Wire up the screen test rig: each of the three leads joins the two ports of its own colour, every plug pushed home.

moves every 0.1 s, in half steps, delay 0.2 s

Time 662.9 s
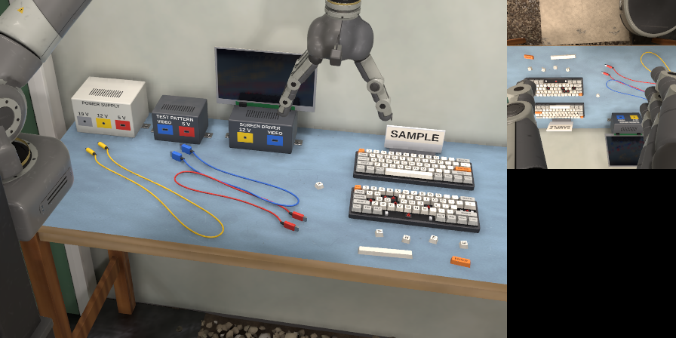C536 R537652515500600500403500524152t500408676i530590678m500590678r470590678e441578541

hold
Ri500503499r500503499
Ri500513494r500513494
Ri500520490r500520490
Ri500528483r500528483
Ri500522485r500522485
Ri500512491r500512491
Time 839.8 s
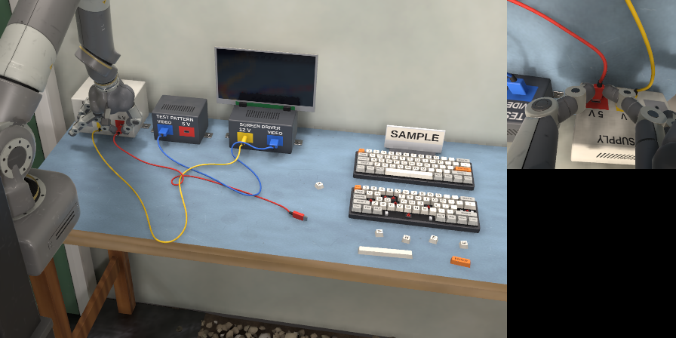C536 R412735627504594534400502509009t500493675i530626655m500526678r470617662e420589547

R501500509
R502500511
R503498512
R502498515
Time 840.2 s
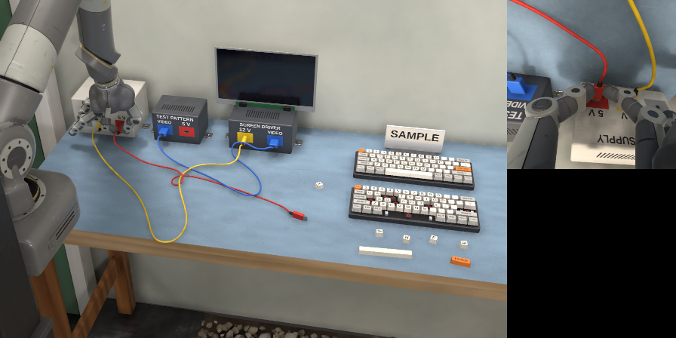C536 R412735628504594534400502508009t500493675i530626655m500526678r470617662e421590547

R502500515
hold
hold
R503498517
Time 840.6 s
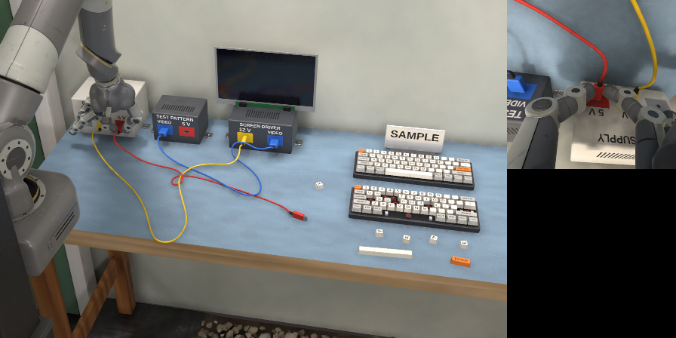C536 R412735628504594533400502508009t500493675i530626655m500526678r470617662e422591547

R504498521
R503500524
R504500526
R503500524
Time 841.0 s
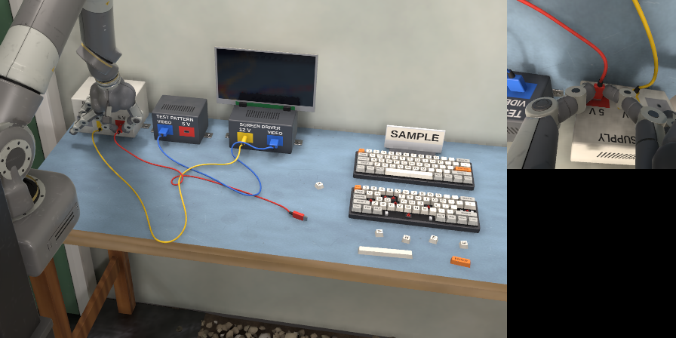C536 R412735629504594533400502508009t500493675i530626655m500526678r470617662e422591548

Rr500503499
Rr500501500
Rr500502500
R502500518r500505496
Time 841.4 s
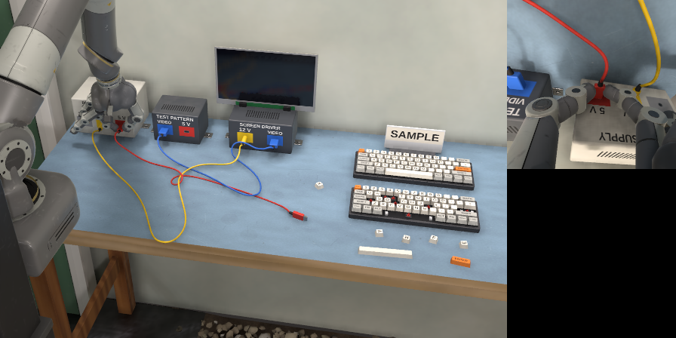C536 R412735630504594533400501507009t500494675i530626655m500527678r470618662e423592548

R501500513r500509493
R500500507r500511489
R498500501
R498500497r500502498
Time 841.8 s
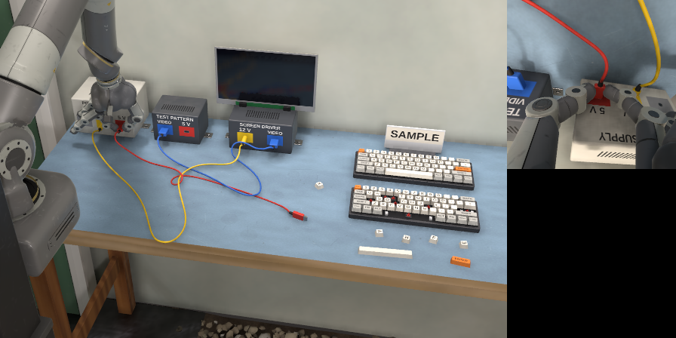C536 R412735630504594533400501508009t500494675i530626655m500527678r470621660e423592548

R498500497
hold
Rr500501499
hold
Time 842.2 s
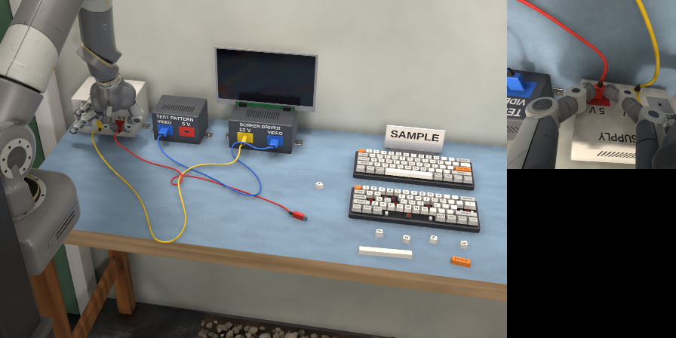C536 R412735629504594534400502508009t500494675i530626655m500526678r470626656e421591548

Rt500496500m500502500
Rt500487501m500512500
Rt500484499
Rt500485500m500511500
Rt500495500m500501500
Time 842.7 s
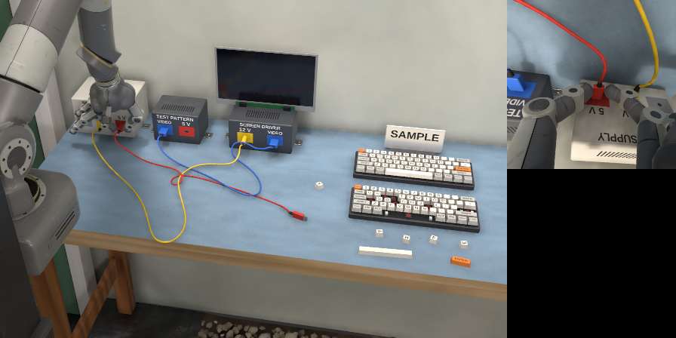C536 R412735629504594534400502509021t500487675i530626655m500532678r470625657e421590548

Rt500501501m500496500
Rt500504501
Rm500496500
hold
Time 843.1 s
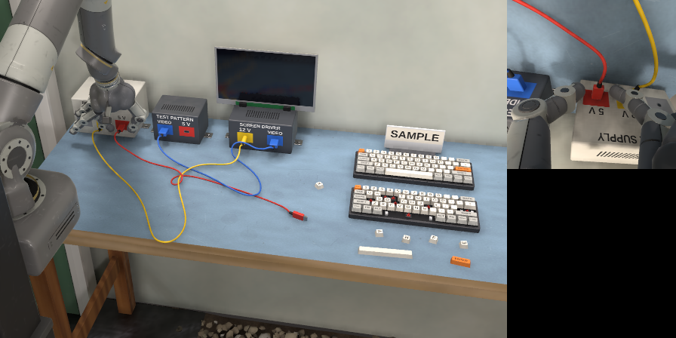C536 R412735629504594534400502509033t500479676i530626655m500535678r470625657e421590548

hold
R498480489
R498460478
R496448463
R491446451t500499500
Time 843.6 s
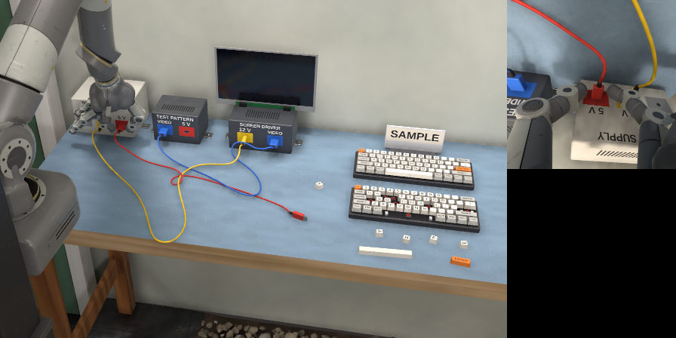C536 R412733628504594534400502508027t500482676i530626655m500533678r470625657e421589546

R489450452
R492460460
R496478479
R499494494
